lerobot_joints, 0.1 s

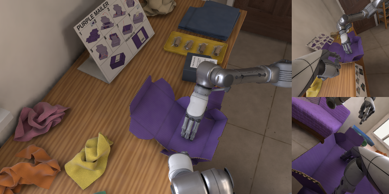R joints 57 29 -38 85 82 -78 -37, 683 -35 796, 1 3 -100, 2 100 3, 104, tips 9 -12 132, 25 113 135, 6 113 135, -11 113 132. L joints 44 46 -8 107 82 -93 -14, 644 259 934, 5 -8 -100, -48 87 -9, 0, tips 27 -85 102, 32 -119 131, 5 -43 71, -11 -41 63. Torso joints 584. Base. Camera 558 685 1832, 28 -58 -77, -90 -43 -1
{"right_j1.pos": 57.1, "right_j2.pos": 28.8, "right_j3.pos": -38.4, "right_j4.pos": 85.3, "right_j5.pos": 82.2, "right_j6.pos": -78.3, "right_j7.pos": -36.7, "right_grip.pos": 100, "right_thumb_x.pos": 8.6, "right_thumb_y.pos": -11.8, "right_thumb_z.pos": 131.9, "right_index_x.pos": 24.7, "right_index_y.pos": 112.7, "right_index_z.pos": 134.7, "right_middle_x.pos": 6.4, "right_middle_y.pos": 112.9, "right_middle_z.pos": 135.1, "right_ring_x.pos": -10.9, "right_ring_y.pos": 113.5, "right_ring_z.pos": 131.7, "left_j1.pos": 43.7, "left_j2.pos": 46.4, "left_j3.pos": -7.6, "left_j4.pos": 107.4, "left_j5.pos": 81.6, "left_j6.pos": -92.6, "left_j7.pos": -14.2, "left_grip.pos": 0, "left_thumb_x.pos": 27.2, "left_thumb_y.pos": -84.9, "left_thumb_z.pos": 101.6, "left_index_x.pos": 31.6, "left_index_y.pos": -119.4, "left_index_z.pos": 130.9, "left_middle_x.pos": 5.4, "left_middle_y.pos": -43.0, "left_middle_z.pos": 70.7, "left_ring_x.pos": -10.9, "left_ring_y.pos": -40.7, "left_ring_z.pos": 63.2, "t1.pos": 583.6, "forward.pos": 0.0, "left.pos": 0.0, "turn_left.pos": 0.0}

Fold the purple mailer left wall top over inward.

{"right_j1.pos": 56.7, "right_j2.pos": 28.2, "right_j3.pos": -39.2, "right_j4.pos": 83.8, "right_j5.pos": 82.1, "right_j6.pos": -78.3, "right_j7.pos": -37.4, "right_grip.pos": 90, "right_thumb_x.pos": 9.6, "right_thumb_y.pos": -6.2, "right_thumb_z.pos": 133.4, "right_index_x.pos": 24.7, "right_index_y.pos": 112.7, "right_index_z.pos": 134.7, "right_middle_x.pos": 6.2, "right_middle_y.pos": 114.1, "right_middle_z.pos": 136.5, "right_ring_x.pos": -10.9, "right_ring_y.pos": 113.6, "right_ring_z.pos": 131.6, "left_j1.pos": 44.0, "left_j2.pos": 46.4, "left_j3.pos": -7.9, "left_j4.pos": 107.0, "left_j5.pos": 81.6, "left_j6.pos": -92.8, "left_j7.pos": -14.2, "left_grip.pos": 0, "left_thumb_x.pos": 27.2, "left_thumb_y.pos": -84.6, "left_thumb_z.pos": 102.6, "left_index_x.pos": 31.4, "left_index_y.pos": -119.0, "left_index_z.pos": 131.2, "left_middle_x.pos": 5.8, "left_middle_y.pos": -42.6, "left_middle_z.pos": 69.7, "left_ring_x.pos": -10.9, "left_ring_y.pos": -40.7, "left_ring_z.pos": 63.1, "t1.pos": 582.6, "forward.pos": -0.1, "left.pos": 0.0, "turn_left.pos": 0.0}
